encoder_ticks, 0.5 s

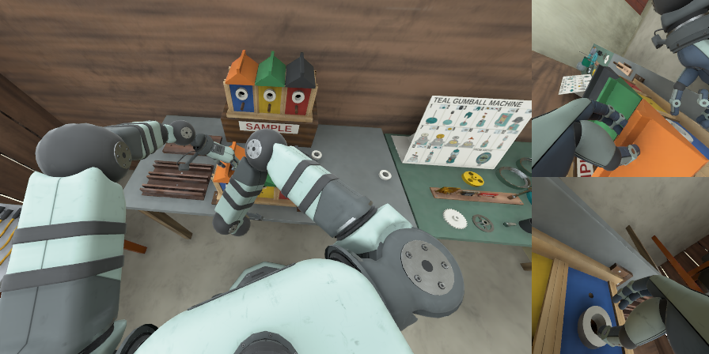R joints 93 -16 42 104 64 58 -100, 463 -4 876, 93 -30 -19, 6 66 -75, 34, tips 13 16 105, 20 62 105, 5 64 105, -9 33 56. L joints 114 -12 0 67 -55 -33 -71, 521 -29 985, 15 -8 -99, 43 90 0, 24, tips 13 -21 104, 20 -57 105, 6 -58 105, -8 -34 55. Torso joints 799. Base. Camera 118 -25 1518, 49 -19 -85, -35 -94 0
3107,1868,2528,3234,2771,2709,910,34,13,16,105,20,62,105,5,64,105,-9,33,56,3349,1910,2044,2810,1422,1676,1243,24,13,-21,104,20,-57,105,6,-58,105,-8,-34,55,799,0,0,2048

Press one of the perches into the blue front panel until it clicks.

3265,2004,2334,3435,2145,2636,577,31,12,17,105,19,61,106,5,62,105,-9,34,56,3347,1909,2044,2809,1423,1677,1242,24,13,-22,104,20,-57,105,6,-57,105,-9,-34,55,800,0,0,2048
